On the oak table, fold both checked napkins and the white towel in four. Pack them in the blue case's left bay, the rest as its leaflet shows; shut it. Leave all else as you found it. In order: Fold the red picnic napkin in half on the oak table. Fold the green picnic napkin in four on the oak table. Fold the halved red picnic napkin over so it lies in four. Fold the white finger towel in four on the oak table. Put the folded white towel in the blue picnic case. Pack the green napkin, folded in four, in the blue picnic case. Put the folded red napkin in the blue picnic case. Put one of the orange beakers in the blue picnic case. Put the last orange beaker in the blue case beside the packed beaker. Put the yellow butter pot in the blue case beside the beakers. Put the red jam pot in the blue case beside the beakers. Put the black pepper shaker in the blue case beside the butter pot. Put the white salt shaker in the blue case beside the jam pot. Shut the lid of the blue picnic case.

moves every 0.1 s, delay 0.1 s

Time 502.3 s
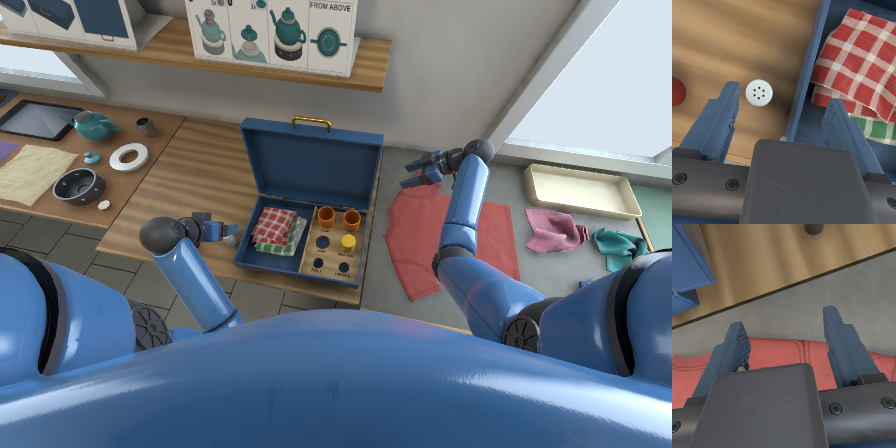C563 R559668386438574526539500592065e573637295 L413663329503587549600499496073e453652245 E500563

R475500526500505500500 L456506493499491501500
R473500527501505500500 L456507492498491501500
R471500527501505500500 L456507491498491500500
R471499526500505500496 L458508491499491500500
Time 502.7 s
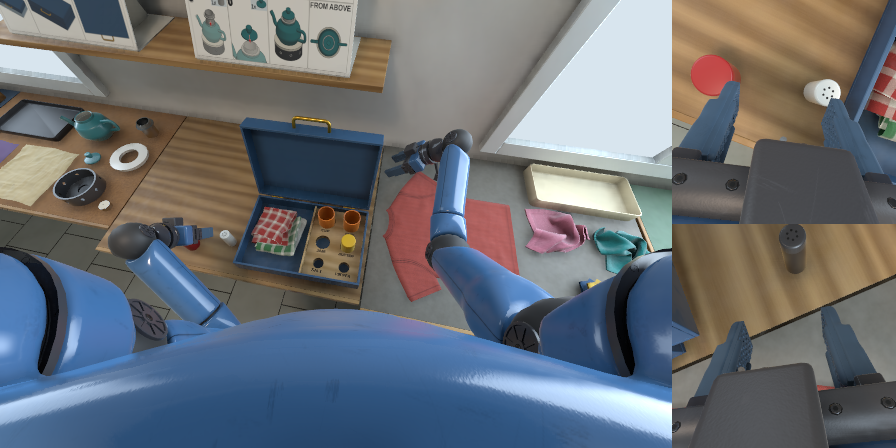C563 R549668396440574530545500590062e568634302 L396666326497588548600499508073e448652250 E500563

R476500521500505500500 L466507493499493501500
R483500515 L476504495499495501500
R491499508 L488502497
R498499502500501500500 L496500498
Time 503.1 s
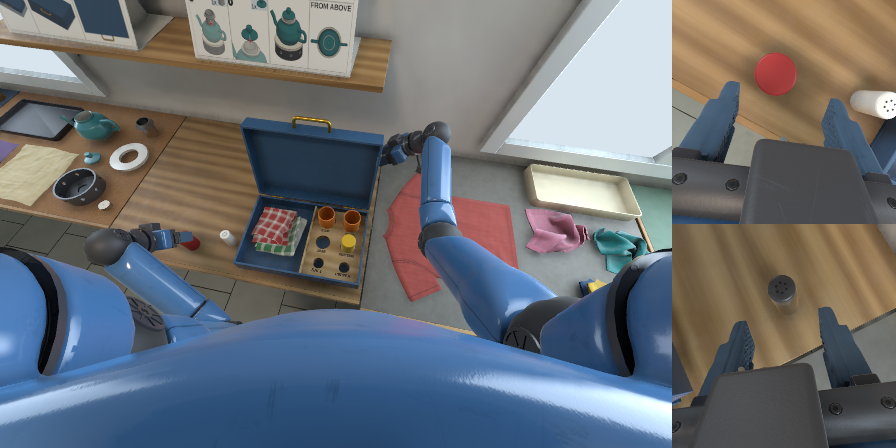C563 R540668405442574533549500587058e565630306 L383669323492588546598500517073e444652252 E500563

hold
hold
hold
hold
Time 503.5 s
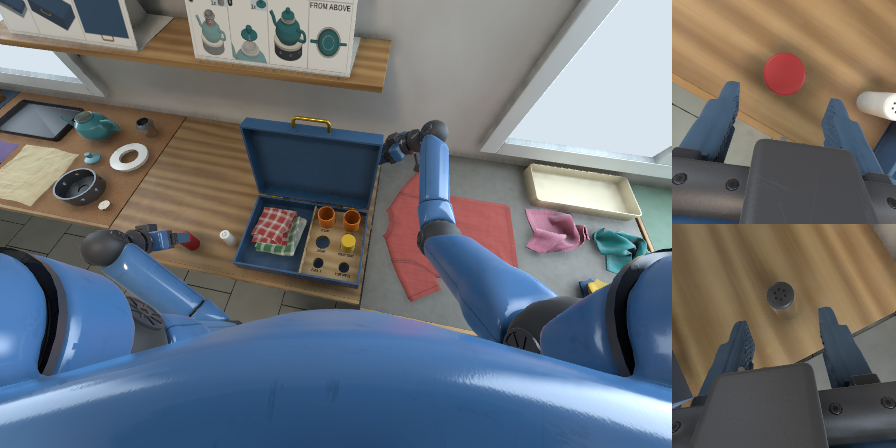C563 R539668405442574533550500587058e565631306 L382668323492588546598500517073e444652253 E500563

R497503501 L500503502
R494506502 L500505503
R491510504 L500509504
R489512505500500499497 L499512505500499500497
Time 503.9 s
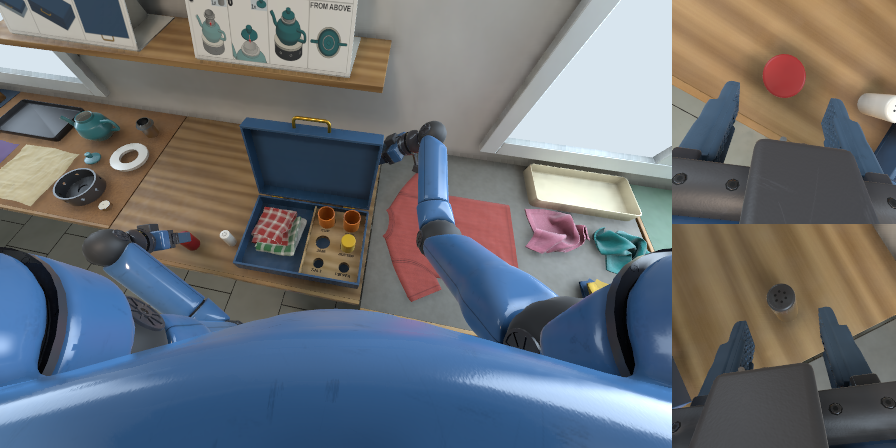C563 R538670405442574533550500587058e564630307 L382670324492588546598500517073e444652252 E500563

R488513506 L499513505
R488514506501500500500 L499513506
R488514506 L499513506501500500496
R488514506500500500497 L499513507501500500496
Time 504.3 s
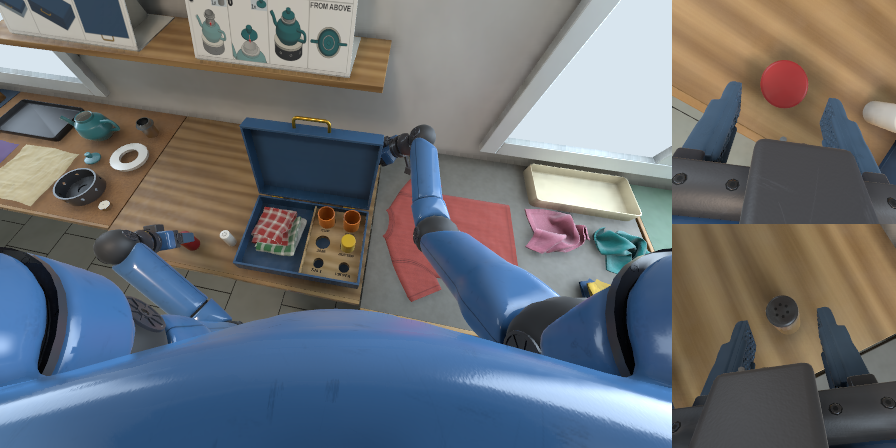C563 R533676408442574533550500587055e562628309 L382676327491588546598500518068e445652252 E500563

R489513506 L499514507
R489514506 L498514507500500500497
R488514506 L498514507
R489513506500500500496 L499514507
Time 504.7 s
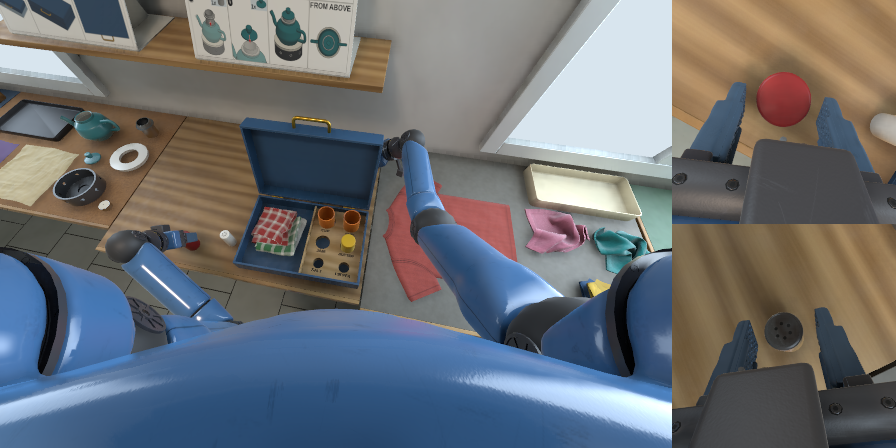C563 R527683411442574533550500587052e560624313 L381683330492588547598500518063e445652253 E500563

R492511505 L499512506
R494508504 L499508505
hold
R499501500 L500501500
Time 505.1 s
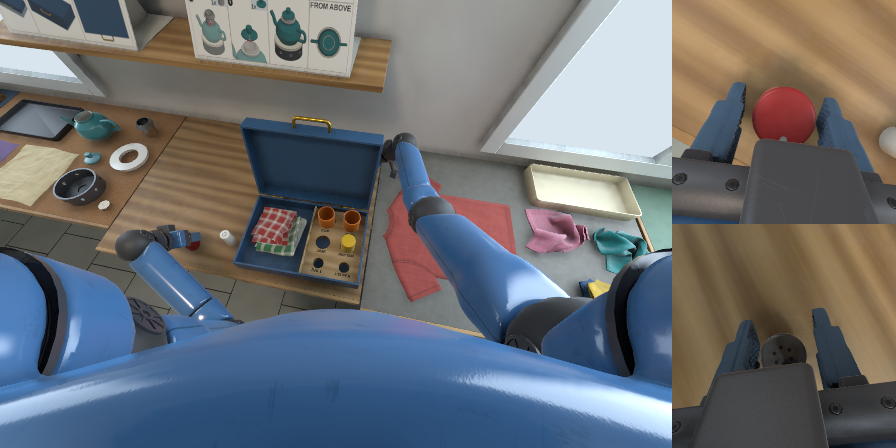C563 R524687413442574533550500587048e558620317 L381687332492588547598500518063e444652253 E500563

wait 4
R500500500500500500495 L500500500500500500495
hold
hold
hold
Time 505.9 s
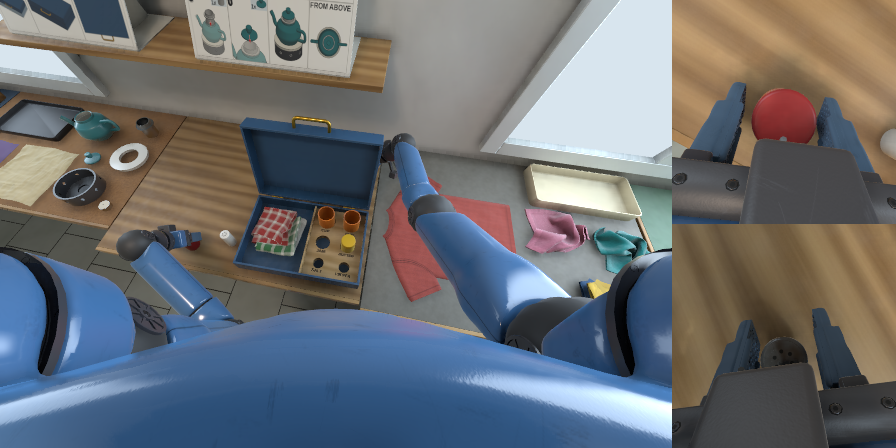C563 R524687413442574533550500587043e558620317 L381687332492588547598500518059e444652253 E500563

R501499500500500500497 L500499500500500500497
hold
R500499500500500500495 L500499500500500500495
hold
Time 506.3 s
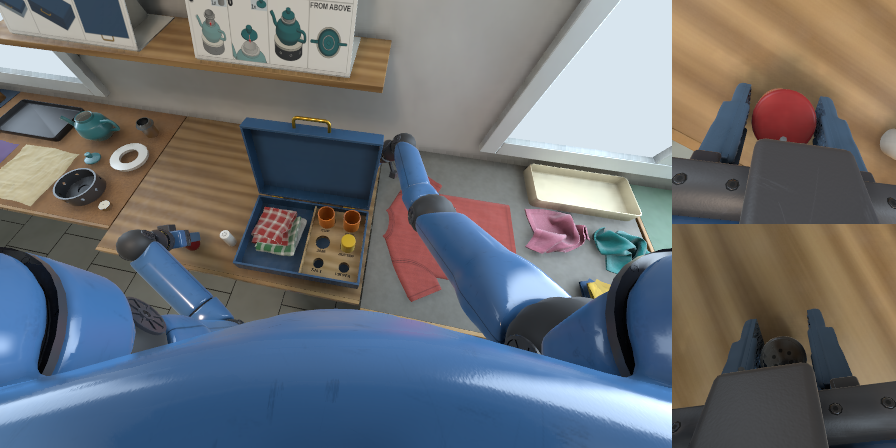C563 R524687413442574533550500587036e558620317 L381687332492588547598500518050e444652253 E500563

R500500499500500500495 L500500499500500500495
hold
hold
R500500500
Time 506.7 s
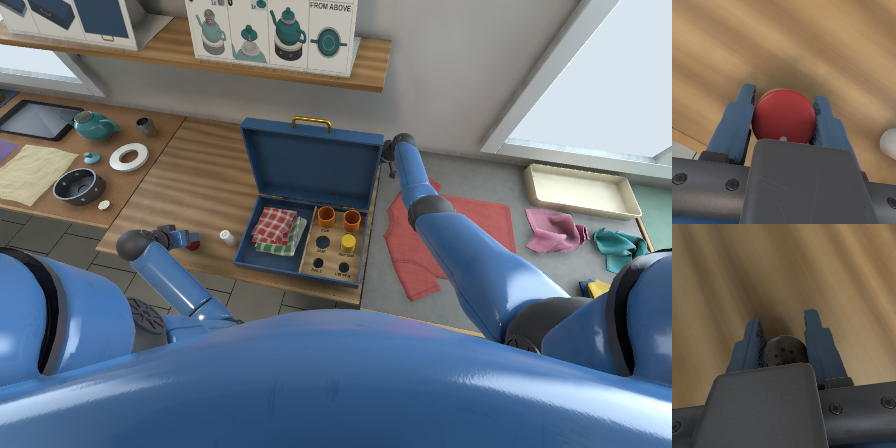C563 R524687413442574533550500587035e558620317 L381687332492588547598500518048e444652253 E500563

L500500500500500500495
hold
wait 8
R500495500 L501492500
R501490499 L501483501
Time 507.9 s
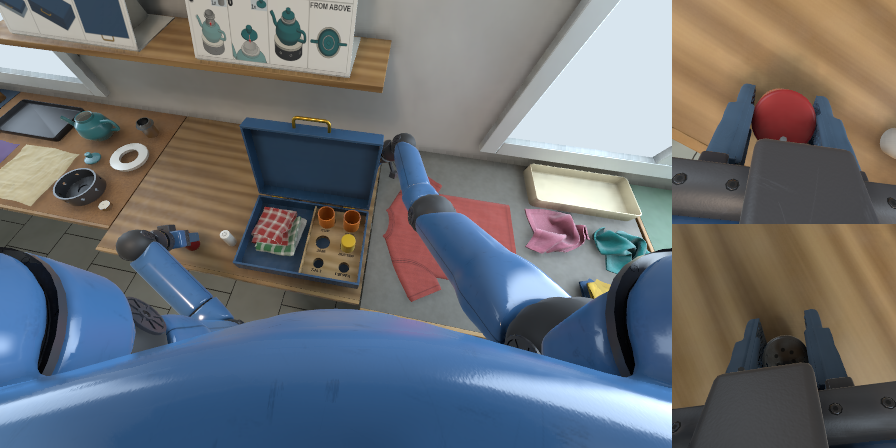C563 R524687413442574533550500587035e558621316 L381687332492588547598500518048e444652253 E500563

R503485498 L502475501
R506482497 L505470500499501500500
R510482495 L508471499
R515485493 L509475499500502500500
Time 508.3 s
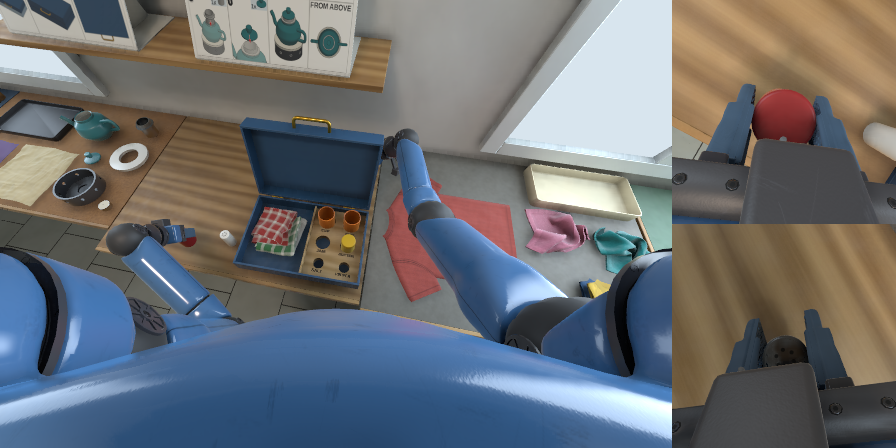C563 R526680412442574533550500587035e560624313 L383676332492589546598500517048e443652255 E500563

R523486490 L513478499500502500500
R531487487 L516480499500502500500
R533488485 L519484498500503500500
R531490485 L521487497500503500500
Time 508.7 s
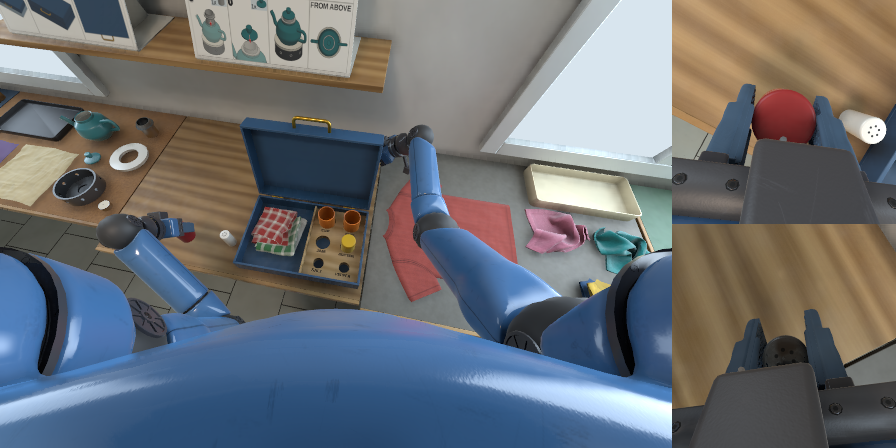C563 R537674407442574533550500587035e565630307 L389667332493589546599500515048e444652255 E500563

R524493485500501500500 L522492498500503500500
R517494486 L523496498500504500500
R513495485500502500500 L526498498500505500500
R512495485500503500500 L529498498500506499500
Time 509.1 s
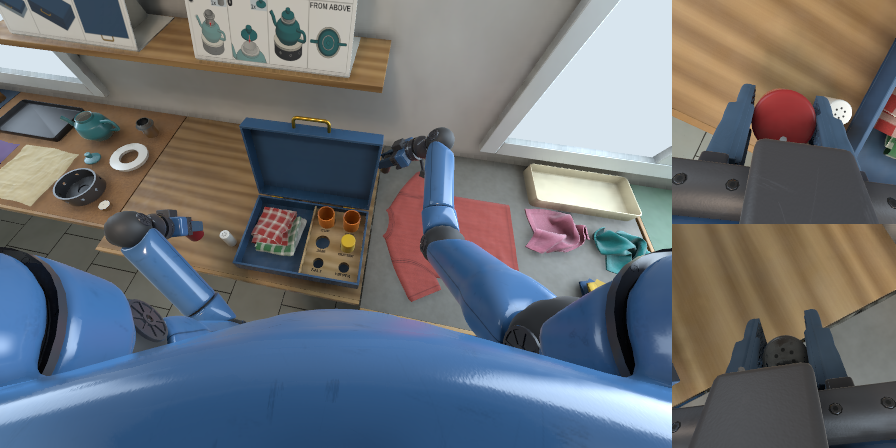C563 R547671401443574534551500586035e568634301 L398664331495589546600501509048e447652251 E500563

R511496484500502500500 L531498498500506499500
R510496483500502500500 L533498497500505500500
R508497481500503500500 L535499498501505500500
R506497481500503500500 L536499498501506500500
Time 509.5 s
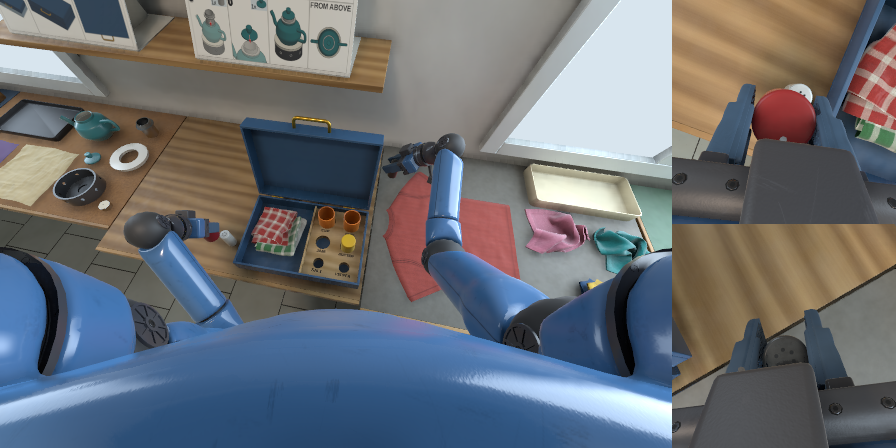C563 R551669394444574537555499584035e568639293 L413663330499589546600501501048e452652245 E500563

R505497481 L536499498500506499500
R503497481500502500500 L535499499500506499500
R500498481500503500500 L534500499500506500500
R498499482 L533500499500506500500
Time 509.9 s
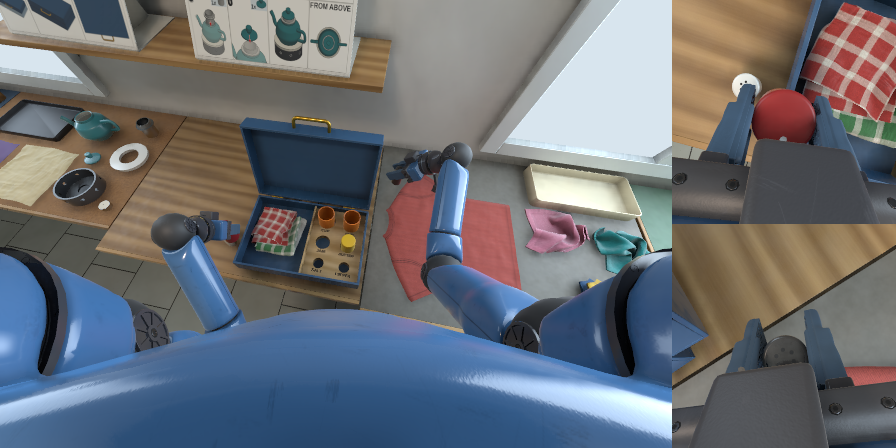C563 R553668385446575539558499581035e567644285 L428663330503588547600500492048e454652239 E500563

R497499481500502501500 L534499499500506499500
R496498480500503501500 L535499500500507499500
R495498479500502500500 L535500500500507500500
R495499478500502500500 L536500500500507500500
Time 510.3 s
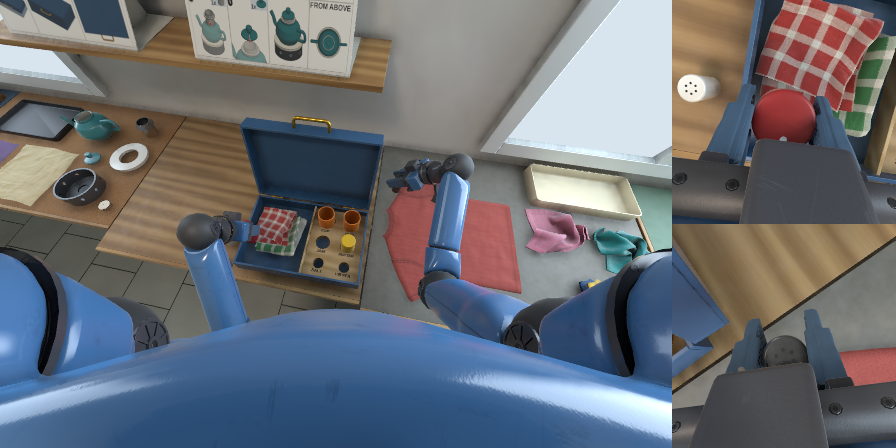C563 R552668375447574541561499579035e565647276 L445663330508589546598501481048e453651235 E500563

R495499478500502500500 L536500501500507499500
R495499477500502500500 L536500501500506499500
R495499476500502500500 L536500501500506500500
R495499476500503500500 L535499501500507500500
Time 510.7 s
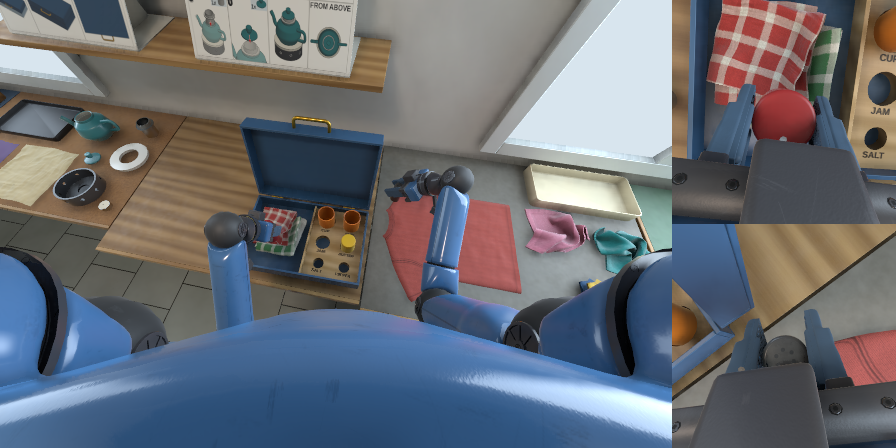C563 R550668367449574543564499577035e563650266 L459664330512589545596500473048e450651235 E500563

R495499475500503500500 L534499501500507499500
R495499474 L533500501500507499500
R495499474500502500500 L531501501500507500500
R494500474499503501500 L529500501500507500500
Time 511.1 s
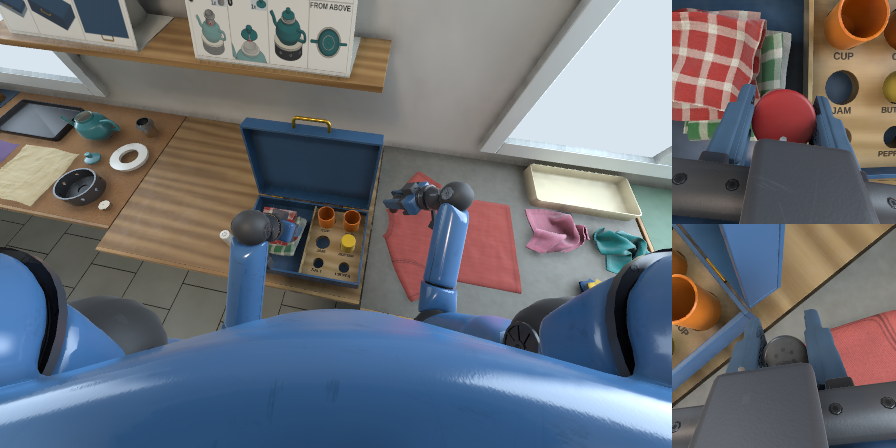C563 R548667356450574545566499575035e560652254 L474664331517589543593500463048e449652239 E500563

R494500473 L526500501500507499500
R494500472500502500500 L523501501500506499500
R493500472500503500500 L522502501
R492500471500503500500 L521503500
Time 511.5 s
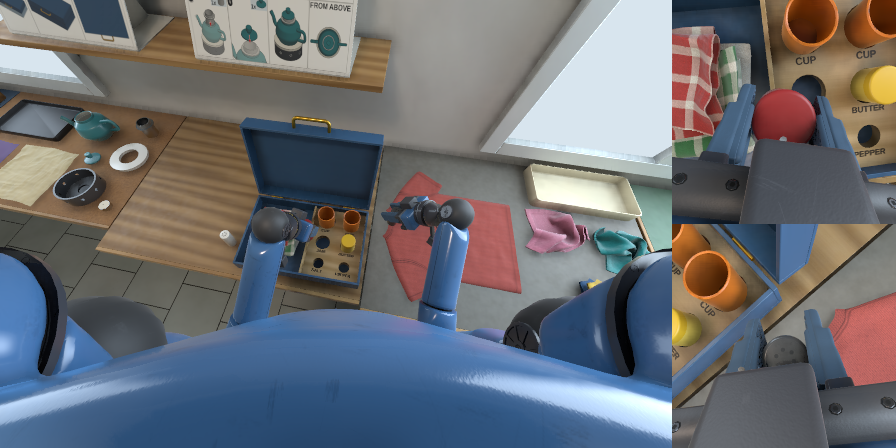C563 R545667344452574547570500572035e557652241 L485665331521589541589500455048e449652242 E500563

R490500469500503500500 L519506500
R489500468500503500500 L517509500
R489500468500503500500 L512510500
R488499469500504500500 L507512500
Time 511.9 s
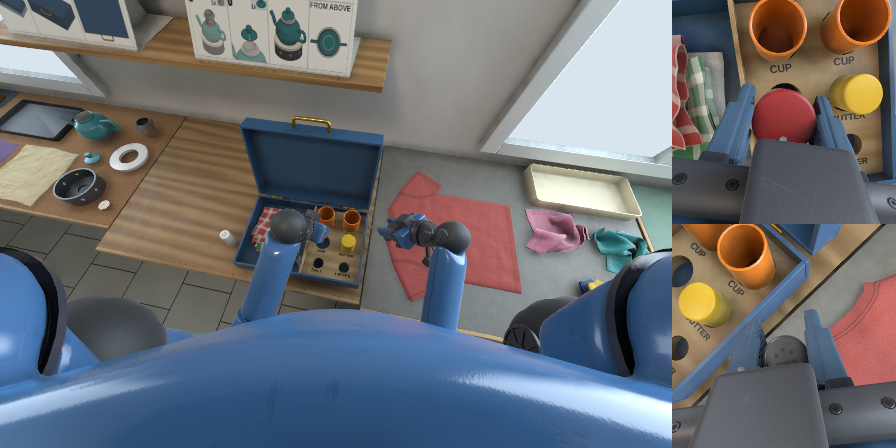C563 R541667330455574549573500568035e555649224 L493668332521589541589500455048e449652244 E500563

R488499470500504500500 L503515500
R488500471500504500500 L500518500
R490500476500504501500 L499517500
R493500483500503501500 L500513499
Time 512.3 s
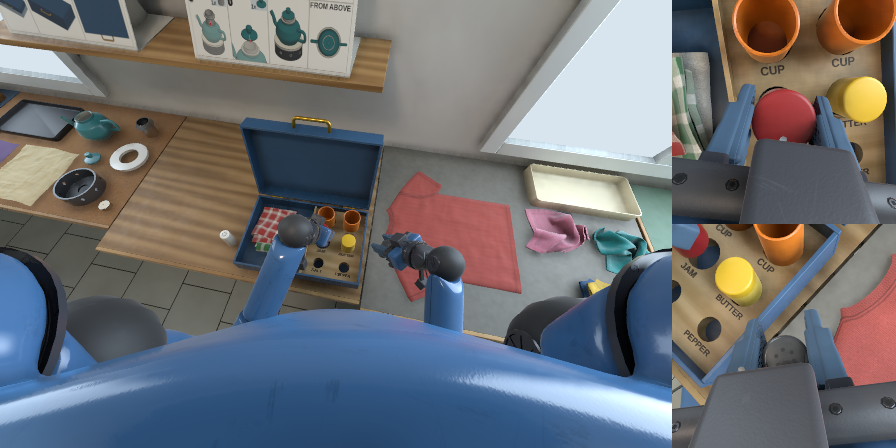C563 R536667317458574552577499563035e558643208 L495675332521589541589500455048e448652241 E500563

R496500491 L500507499
L500502500
hold
hold
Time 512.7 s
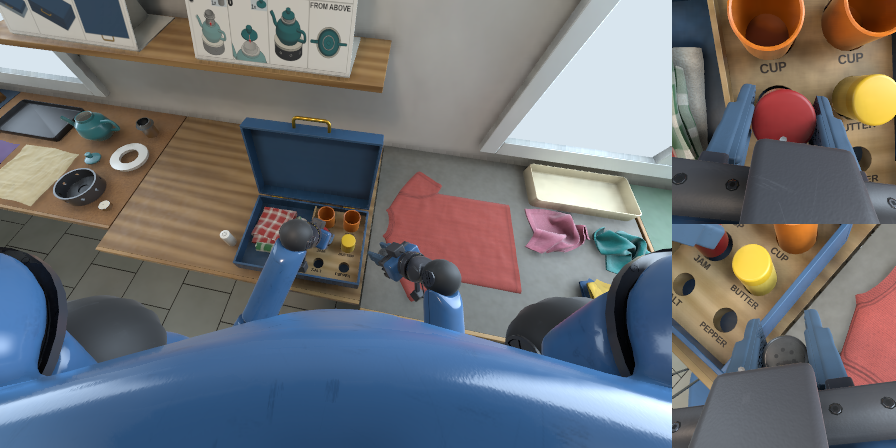C563 R534667314458574553578500562035e559642205 L495678332521589541589500455048e447652241 E500563

hold
hold
hold
L500501500
L500503500
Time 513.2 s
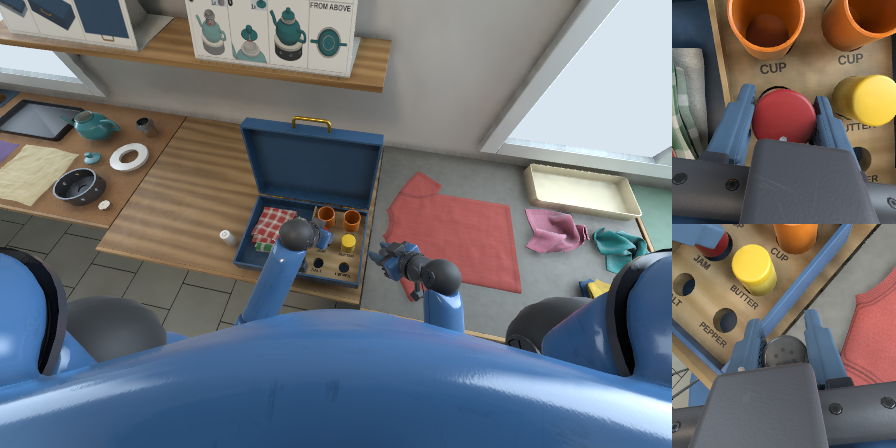C563 R534667314458574553578500562035e559642205 L495678332521589541589500455048e447652241 E500563

L500504500
L500504500
L500505499
L500505499
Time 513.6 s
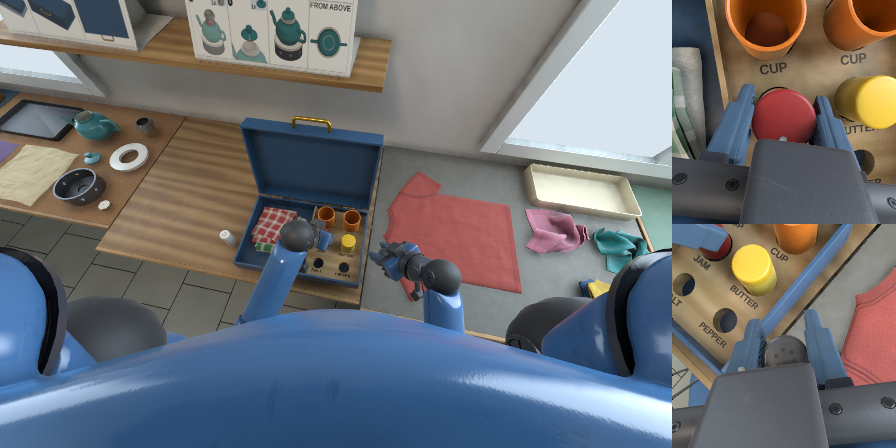C563 R534667314458574553578500562035e559642205 L495680332521589541589500455048e447652240 E500563

L500504500501501500500
L500504500
L500505500
L500505500
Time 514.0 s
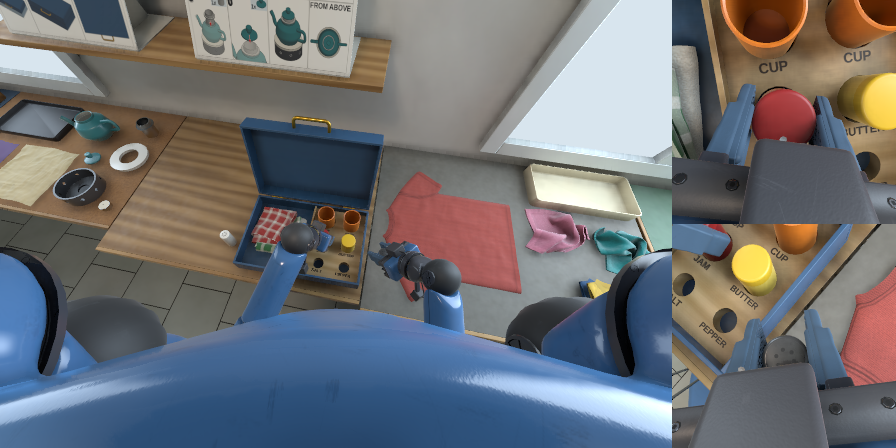C563 R534667314458574553578500562035e559642205 L495683332521588542589500454048e446652239 E500563

L500504500
L500504500
L500505500
L500504500
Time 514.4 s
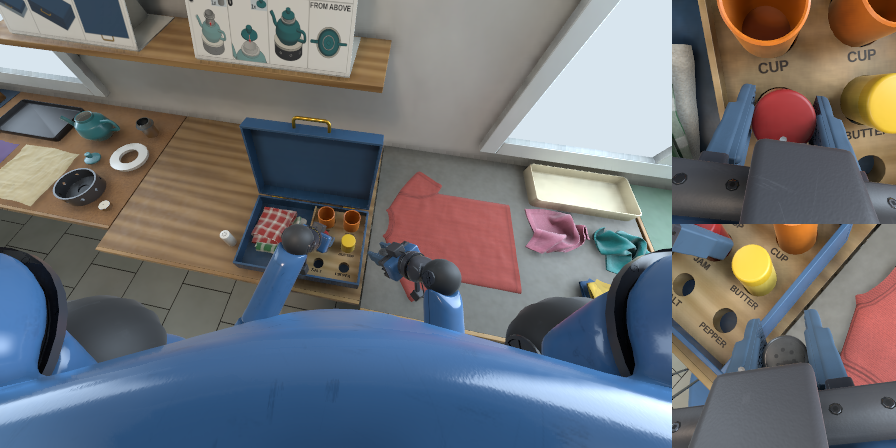C563 R534667314458574553578500562035e559642205 L495685332521588542589500454048e446652239 E500563

L500503499
hold
hold
L500500500500500501510
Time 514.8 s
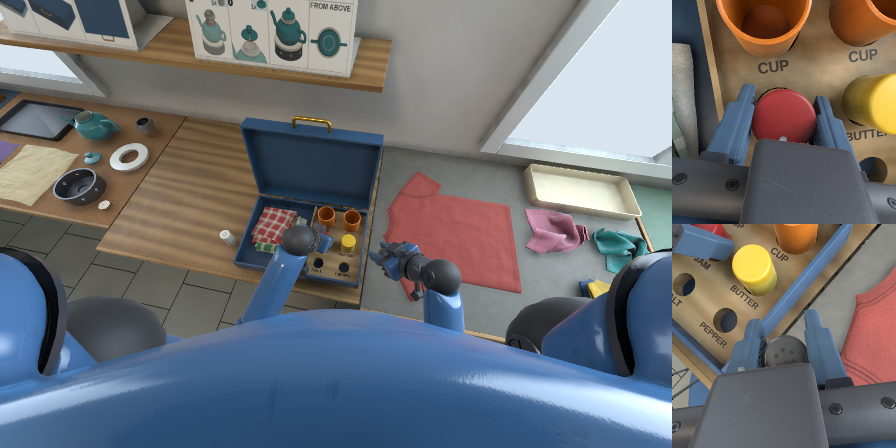C563 R534667314458574553578500562035e559642205 L495685332522588542589500454048e446652238 E500563

L499496500500500500508
L499487499
L499478498499500500500
L499475498
